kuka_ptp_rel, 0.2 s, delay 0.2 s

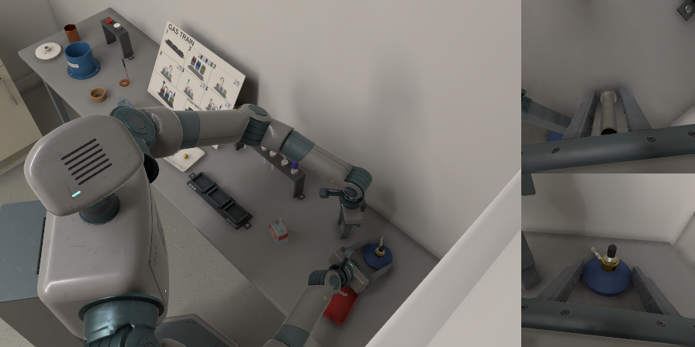R joints 29 0 -56 65 -25 -27 -125, 731 136 866, 81 42 -42, 46 -89 0, 89. L joints 52 32 -69 77 -121 81 35, 648 246 865, 0 0 -100, 10 100 0, 42. Torso joints 903. Base. Camera 251 -471 2207, 10 58 -81, 99 -16 1

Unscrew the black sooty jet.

R: GRIP(79.1)
L: PTP_REL {A1 1.55, A2 1.00, A3 -1.00, A4 2.00, A5 1.40, A6 0.86, A7 -7.37}
